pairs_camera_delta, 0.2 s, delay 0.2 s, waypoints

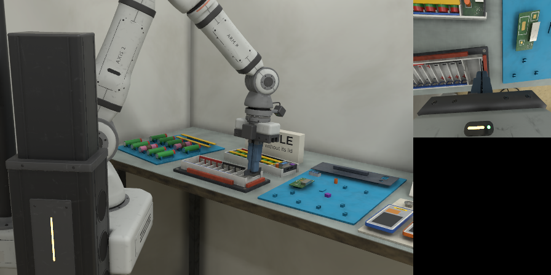R 121 76 1271, -8 98 17, 75 17 -64, 1. Camera 1257, 1 -97 -25

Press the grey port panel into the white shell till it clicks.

position x=+0 y=+6 z=+1 rotation rx=+3.5 ry=+1.0 rz=-3.0 grip=-1
